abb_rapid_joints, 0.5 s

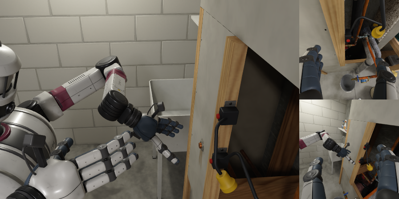R joints 152 89 78 134 -44 -37 70, 343 -177 1509, 49 87 -7, 85 -45 26, 126, tips 0 -75 145, 23 74 147, 0 74 147, -23 74 147. L joints 108 37 93 126 -124 -84 173, 545 78 1290, 81 -13 -57, -16 -99 0, 126, tips 0 76 145, 23 -74 147, 0 -74 147, -23 -74 147. Torso joints 323. Camera 421 -567 1837, 6 86 -51, 100 -7 0
T_ROB_R: MoveAbsJ [152.1,88.7,78.3,133.9,-43.7,-36.8,70.3], vmax, fine, tool0;
T_ROB_R: g_MoveTo 126.1;
T_ROB_R: Set_thumb [0.0,-75.3,145.1];
T_ROB_R: Set_index [23.0,73.6,146.7];
T_ROB_R: Set_middle [0.0,73.6,146.7];
T_ROB_R: Set_ring [-23.0,73.6,146.7];
T_ROB_L: MoveAbsJ [108.3,37.0,92.8,126.2,-124.4,-84.1,172.7], vmax, fine, tool0;
T_ROB_L: g_MoveTo 126.1;
T_ROB_L: Set_thumb [0.0,75.6,144.8];
T_ROB_L: Set_index [23.0,-74.1,146.6];
T_ROB_L: Set_middle [0.0,-73.7,146.9];
T_ROB_L: Set_ring [-23.0,-74.2,146.6];
Set_torso [323.1];

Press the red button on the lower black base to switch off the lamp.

Stop;
